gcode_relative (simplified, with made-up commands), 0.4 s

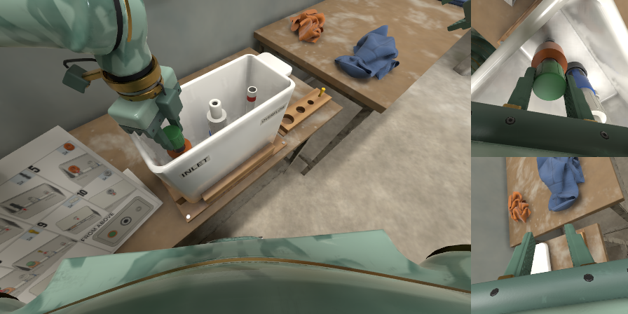R 536 -458 370, 75 -33 -57, -65 -49 -58, 41. L 390 113 230, 0 0 -100, 95 -32 0, 38. Base. Camera 183 -5 504, 47 -4 -88, -8 -100 0

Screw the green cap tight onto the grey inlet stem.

T2 G91 G1 X0.3 Y0.0 Z0.2 A0.0 B-0.1 C-44.8 S0.8
